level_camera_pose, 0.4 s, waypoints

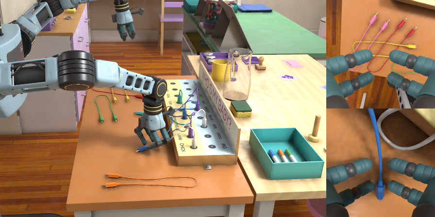R -22 696 1183, -1 100 0, 63 0 -78, 19, tips 19 -18 109, 19 18 109, -19 18 109, -19 -17 109. L -141 472 1707, 16 99 5, 29 0 -96, 19, tips 19 18 109, 19 -18 109, -19 -18 109, -19 18 109. Base. Camera 696, 1 42 91, 100 -2 0
R494674546499600500563500422019t500500500i500500500m500500500r500500500 L465618677516599505529500404019t500500500i500500500m500500500r500500500 B500500500

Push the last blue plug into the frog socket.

R494677546500600500563500422019r500499500 L465618677516599505529500404020
